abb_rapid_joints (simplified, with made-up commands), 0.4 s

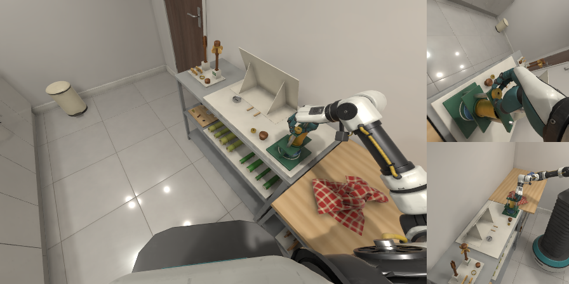R joints 10 58 111 74 -72 -39, 462 -387 218, 19 -14 -97, 59 81 0, 20, tips 8 30 123, 26 62 125, 5 66 126, -10 43 56, -22 42 51. Torso joints 410. Base. Camera 68 -12 705, 61 -6 -79, -10 -99 0
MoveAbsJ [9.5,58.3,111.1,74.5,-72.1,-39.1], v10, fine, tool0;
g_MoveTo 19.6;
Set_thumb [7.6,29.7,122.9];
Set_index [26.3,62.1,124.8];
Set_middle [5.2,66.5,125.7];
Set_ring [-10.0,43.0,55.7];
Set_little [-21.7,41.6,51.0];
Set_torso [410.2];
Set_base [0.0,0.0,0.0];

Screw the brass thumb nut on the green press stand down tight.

MoveAbsJ [9.6,58.2,111.2,73.3,-71.9,-38.5], v20, fine, tool0;
g_MoveTo 24.4;
Set_thumb [7.4,26.1,123.3];
Set_index [26.5,66.3,124.9];
Set_middle [4.9,69.9,125.9];
Set_ring [-10.0,43.7,55.4];
Set_little [-21.4,41.9,51.2];
Set_base [0.1,0.0,0.0];
